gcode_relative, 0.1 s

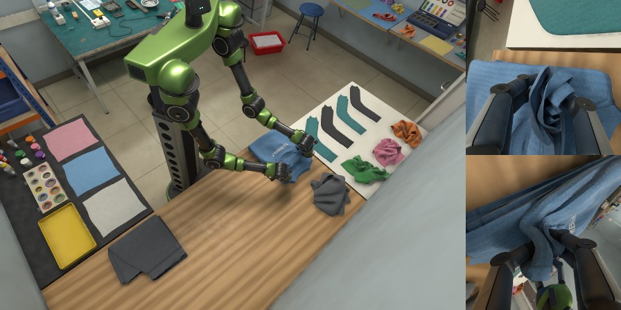R 542 57 853, -19 75 -63, -75 30 58, 1, tips 0 -7 142, 12 11 146, -12 11 145. L 616 230 853, -22 57 -79, 84 -31 -45, 1, tips 0 8 143, 12 -11 145, -12 -11 145. Base. Camera 479 -795 2160, -15 52 -84, 92 38 7

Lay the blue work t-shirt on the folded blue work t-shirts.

T1 G91 G1 X0.4 Y0.5 Z-0.6 A0.0 B0.0 C0.0 S0.0
T2 G91 G1 X-0.1 Y0.0 Z-0.5 A0.0 B0.0 C0.0 S0.0
